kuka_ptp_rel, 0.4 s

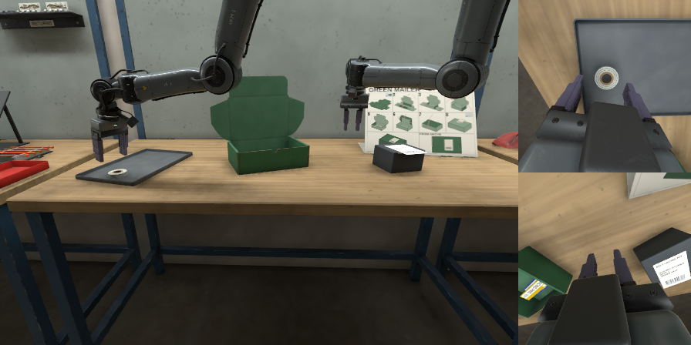R joints 6 8 -44 100 50 -103 4, 376 -83 127, 0 0 -100, -16 -99 0, 33. L joints 9 13 80 75 14 -77 -30, 156 748 82, 8 19 -98, 91 -42 0, 75. Torso joints 652. Base. Camera -680 205 323, 94 6 -34, 6 -100 -2

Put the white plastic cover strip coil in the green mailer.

R: PTP_REL {A1 -0.01, A2 0.06, A3 0.01, A4 0.05, A5 0.00, A6 -0.03, A7 0.00}
L: PTP_REL {A1 0.45, A2 -0.28, A3 0.69, A4 -2.70, A5 -0.69, A6 2.96, A7 0.08}
